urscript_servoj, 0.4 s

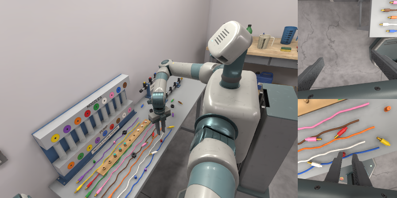R joints 78 31 -98 136 -107 88 -39, 384 -103 73, 0 -1 -100, -57 -82 1, 25. L joints 18 108 -21 111 105 -82 14, 397 603 260, 0 0 -100, 0 -100 0, 128. Torso joints 773. Base. Camera 75 613 876, 38 -73 -57, -91 -40 -9
servoj([1.3606, 0.5487, -1.7024, 2.3776, -1.8658, 1.5428, -0.6874]) # right
rq_move(204) # right
servoj([0.3148, 1.8835, -0.3749, 1.9405, 1.8325, -1.4236, 0.2452]) # left
rq_move(0) # left
set_torso([0.773])
set_base([0.000, 0.000, 0.0000])

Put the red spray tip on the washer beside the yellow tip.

servoj([1.2956, 0.4995, -1.7387, 2.3378, -1.9515, 1.5293, -0.6661]) # right
servoj([0.3160, 1.8837, -0.3759, 1.9412, 1.8334, -1.4229, 0.2454]) # left
set_base([0.000, 0.000, 0.0004])
